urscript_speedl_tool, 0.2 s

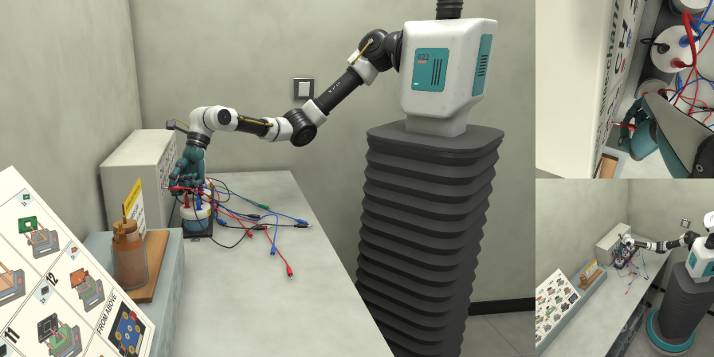R -259 363 967, -35 32 -88, 4 94 33, 0, tips 16 40 109, 18 59 110, 6 46 62, -10 43 56, -22 42 51. Base. Camera 512, 0 33 95, 100 0 0

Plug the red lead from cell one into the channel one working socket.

speedl(in_tool([0.009, -0.006, -0.008, 0.00, 0.00, 0.00]), a=5)
rq_move(254)
set_thumb([0.000, 0.000, 0.000])
set_index([0.000, 0.000, 0.000])
set_middle([0.000, 0.000, 0.000])
set_ring([0.000, 0.000, 0.000])
set_little([0.000, 0.000, 0.000])
set_base([0.000, 0.000, 0.00])
